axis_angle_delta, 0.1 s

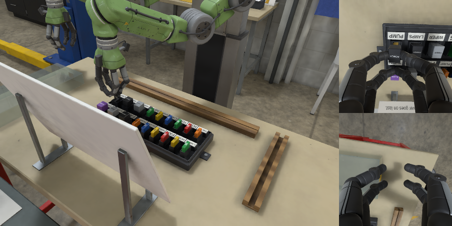R 415 -451 116, 0 0 -100, -99 -17 0, 32, tips 18 -24 146, 18 24 146, -18 24 146, -18 -24 146. L 536 -70 92, 0 0 -100, 0 100 0, 14, tips 19 13 145, 18 -17 145, -18 -5 145, -18 4 145. Base. Camera 1042 455 530, -69 -42 -59, -54 84 4

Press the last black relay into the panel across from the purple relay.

right position: 0.0 0.0 0.0; rotation: -0.96 0.28 0.01 0.1; gripper: 3.3; thumb: 0.0 0.0 0.0; index: 0.0 0.0 0.0; middle: 0.0 0.0 0.0; ring: 0.0 0.0 0.0
left position: 0.1 0.2 -0.7; rotation: -0.94 0.23 -0.24 2.4; gripper: 0.0; thumb: 0.0 -3.7 -2.6; index: -0.1 5.2 -4.2; middle: 0.0 4.7 -4.7; ring: 0.0 -4.8 -4.9
base: 0.0 0.0 0.0
